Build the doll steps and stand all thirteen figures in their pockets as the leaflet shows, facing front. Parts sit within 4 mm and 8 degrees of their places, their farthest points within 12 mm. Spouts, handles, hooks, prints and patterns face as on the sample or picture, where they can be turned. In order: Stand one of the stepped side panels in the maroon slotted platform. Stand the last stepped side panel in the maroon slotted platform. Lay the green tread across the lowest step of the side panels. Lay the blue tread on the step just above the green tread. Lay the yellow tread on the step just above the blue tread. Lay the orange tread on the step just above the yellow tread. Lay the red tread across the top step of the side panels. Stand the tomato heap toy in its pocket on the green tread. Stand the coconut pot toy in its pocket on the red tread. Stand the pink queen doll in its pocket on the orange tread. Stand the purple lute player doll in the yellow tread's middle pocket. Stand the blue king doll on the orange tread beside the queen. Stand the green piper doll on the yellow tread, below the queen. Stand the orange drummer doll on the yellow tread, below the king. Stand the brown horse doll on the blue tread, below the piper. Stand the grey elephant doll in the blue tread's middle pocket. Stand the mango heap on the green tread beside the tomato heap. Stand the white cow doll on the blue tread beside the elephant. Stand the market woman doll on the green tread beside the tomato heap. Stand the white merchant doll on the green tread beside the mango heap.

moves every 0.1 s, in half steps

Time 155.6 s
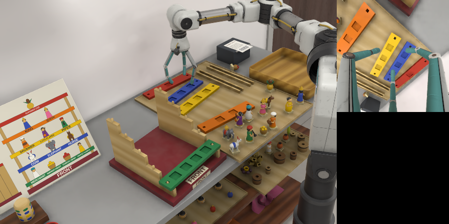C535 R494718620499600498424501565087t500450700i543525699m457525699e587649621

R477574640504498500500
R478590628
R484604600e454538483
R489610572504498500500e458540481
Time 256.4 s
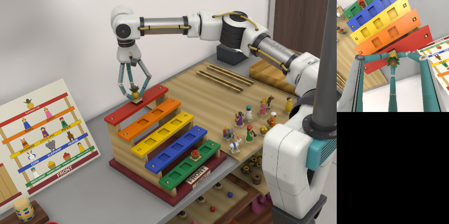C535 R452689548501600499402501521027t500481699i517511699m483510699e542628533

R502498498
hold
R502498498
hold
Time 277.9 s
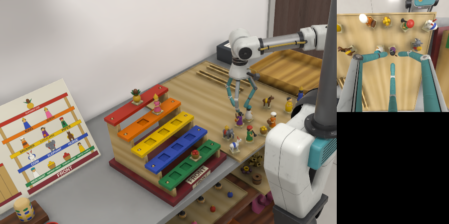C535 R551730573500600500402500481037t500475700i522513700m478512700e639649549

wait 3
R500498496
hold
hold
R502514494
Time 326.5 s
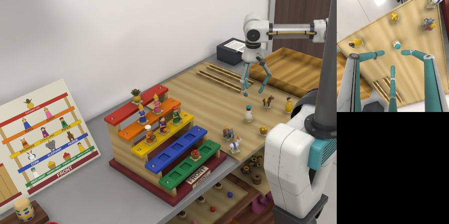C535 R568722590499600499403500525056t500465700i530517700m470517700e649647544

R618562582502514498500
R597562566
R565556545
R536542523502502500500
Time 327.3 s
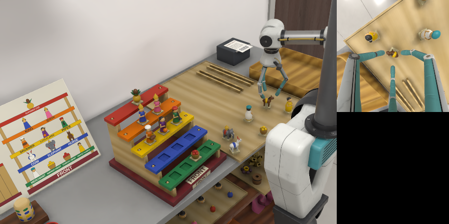C535 R587736603500600500405500531056t500465700i530517700m470517700e654651541

hold
hold
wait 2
R500508494
R500522492500498500500
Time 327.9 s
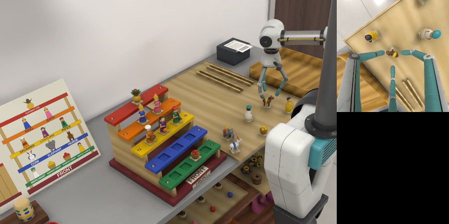C535 R587736603500600500405500531056t500465700i530517700m470517700e654651541

R502538492
R500544494
R500542496
R500532496
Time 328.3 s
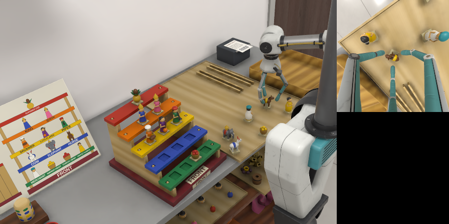C535 R587743603500600500405500530056t500465700i530517700m470517700e654652541

R500518496
R500508496
hold
Rt500503500i497498500m503498500
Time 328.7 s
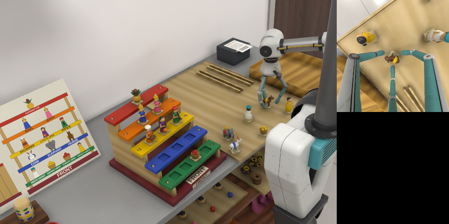C535 R587746603500600500405500530056t500465700i530517700m470517700e654652541

Rt500508500i492496500m508496500
Rt500512500i489494500m511494500
Rt500512500i489494500m511494500
Rt500512500i489494500m511494500
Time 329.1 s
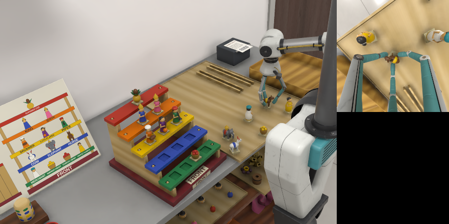C535 R587746603500600500405500530031t500478700i519511700m481511700e654652541

Rt500504499i495497498m505497498
Rt500507497i491494496m510494496
Rt500505498
R500494496i492496498
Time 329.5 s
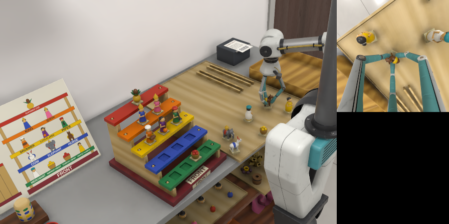C535 R587746603500600500405500530016t500486698i514506698m487506698e654652541

R500484496i492498498
R500472496m508498498
R500454498i491498498
R500444498e504488498
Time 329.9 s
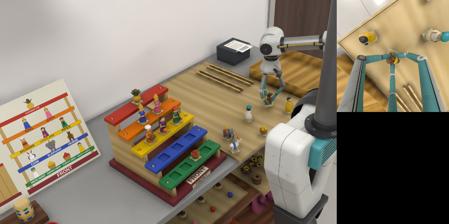C535 R587743603500600500405500530016t500486698i514506698m487506699e654652541

R500448496e502488500
R500458496
R500472496m509498497
R500482496i491498497
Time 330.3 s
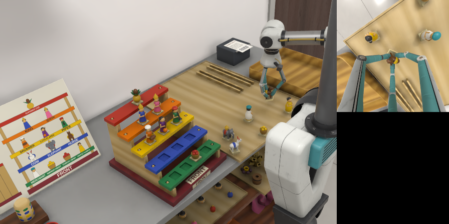C535 R587736603500600500405500530016t500486698i513506699m487506699e655650540

R500488496
Rt500502500
hold
Ri491499497
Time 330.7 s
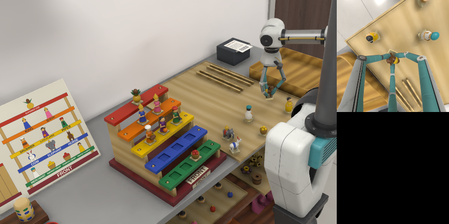C535 R587735603500600500405500530016t500486698i513507699m487506699e655650540

hold
hold
R496484494
R490470488502504502500t500501499m510499497
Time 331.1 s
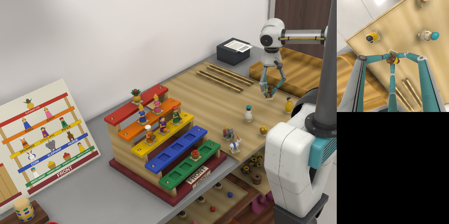C535 R587734603500600500405500530016t500487698i513507698m487507699e655650540

R469452469504508504500
R445442447506512506500
R417440422506516508500t500501500
R394446404508516510500
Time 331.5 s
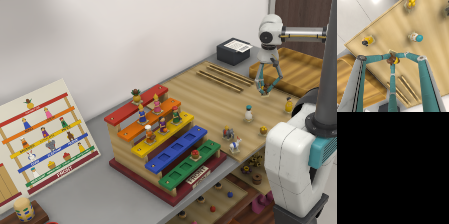C535 R580727597497600503407496536016t500486698i513507699m487507699e656649540

R380456394506516510500
R374466388506514510500
R374472388504514510500
R374476386506516510500
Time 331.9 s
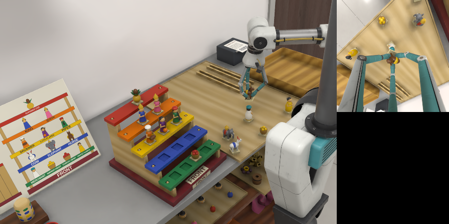C535 R560720580492599507410490543016t500486698i513507699m487507699e651649543

R374478384506518510500
R374478384506518512500i490498497
R374478384504518514500
R374478386504516514500
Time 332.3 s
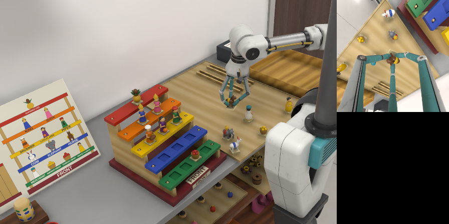C535 R539717562487598512416483551016t500486698i513507699m487507699e639648549

R372480386504516512500i490499497
R372484386504514510500
R372488386504514510500
R374492388504514512500
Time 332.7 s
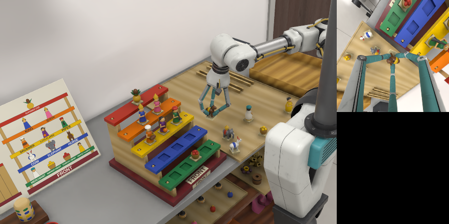C535 R518715545483597515422477558016t500487698i513507699m487507699e619649555

R386502396504514512500
R404514410504514512500t500500501
R435522437502512510500t500500501
R463524461502508508500t500500499m509499498
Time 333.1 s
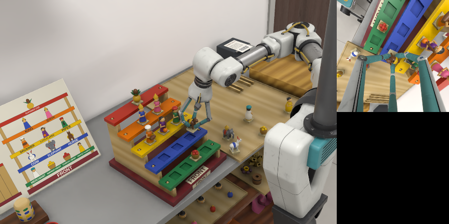C535 R501716530479596519428471563017t500486699i513507699m487507699e598652557

R486520482t500503498i493496498m507496498
R496516492
R498510496
R500506496i492498498m508498498
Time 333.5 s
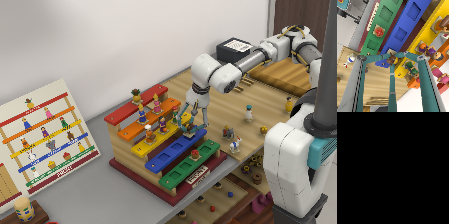C535 R499719528477595520430469564016t500487698i513506699m487506699e596654556

hold
R500500496
hold
hold
R500502494504498500500
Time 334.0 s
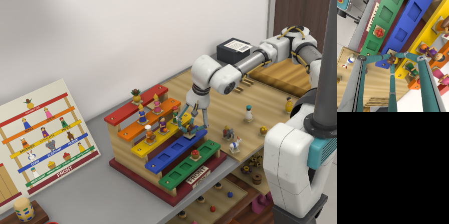C535 R499720528477595520430469564016t500487698i513507699m487506699e596654556

R502506492506498502500
R502508492
R502508494504500502500t500502500
R500508498
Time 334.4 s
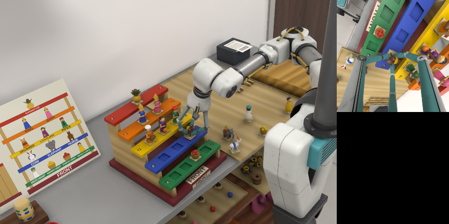C535 R499722528476594522429467563016t500486698i513507699m487506699e596655556

R500510498m509498497
hold
R500506496
Ri491498497
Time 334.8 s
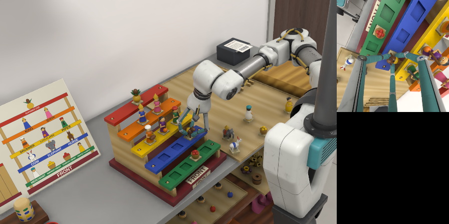C535 R499723528476594522430467563016t500487698i514507699m487507699e596656556

hold
hold
hold
Rt500501500i496499499m504499499
Rt500499500i500500501m501500500
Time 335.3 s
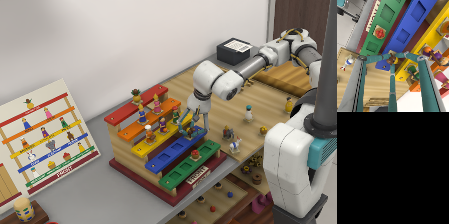C535 R499723528476594522430467563017t500486698i514507699m486507699e596657556

Ri501500500m499500500
Rt500498500i501501500m499501500
Rt500497500i501501499m498501500
Rt500497500i502502500m498502500
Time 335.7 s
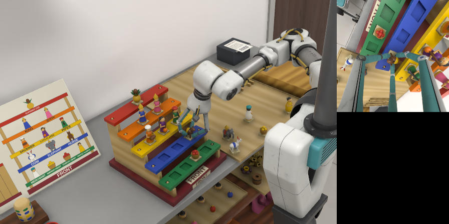C535 R499723528476594522430467563021t500483698i515508699m484508699e596657556

Rt500491500i507505500m493505500
Rt500486501i512508500m488508500
Rt500487501i511507500m489507500
hold
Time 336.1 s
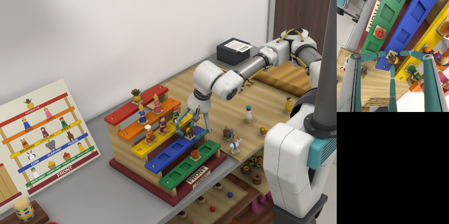C535 R499723528476594522430467563051t500468699i528516699m472516699e596657556

Rt500497500
hold
R500488498t500499500
R500470498
R506442500
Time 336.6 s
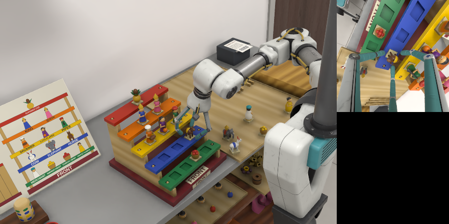C535 R499721528476594522430467563054t500466699i529516699m471516699e596656556

R518416506
R544420523496500494500m501500500
R579454545488500486500t500505499i494497499m506497499
R607496564480500478500t500502500i499499500m502499500e614482494
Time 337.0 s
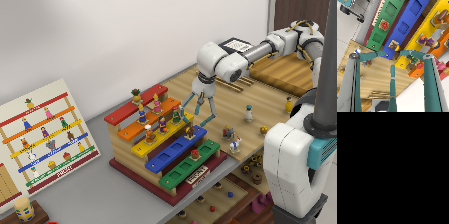C535 R507711533479596519428472564047t500469699i526515699m474515699e602650557

R621526576476500474500t500502500i498499500m502499500e622494488
R623544578474498474500t500506499i493496499m507496499
R621558574475498472500t500501500i498499500m502499500
R609572566478500476500i502501501m497501501
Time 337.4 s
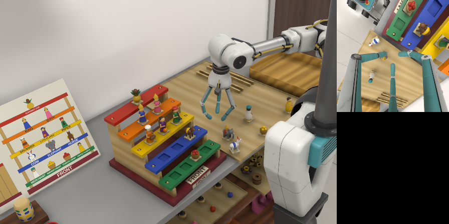C535 R528719545494600505425492566041t500472699i523513698m478513699e621650555

R589586552484500482500t500497501
R561586535
R536574519
R518552506
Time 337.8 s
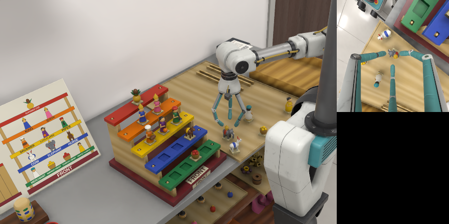C535 R538732551500600500425500566047t500470699i526515699m474515700e630654552

R506530500
R502514498
hold
hold
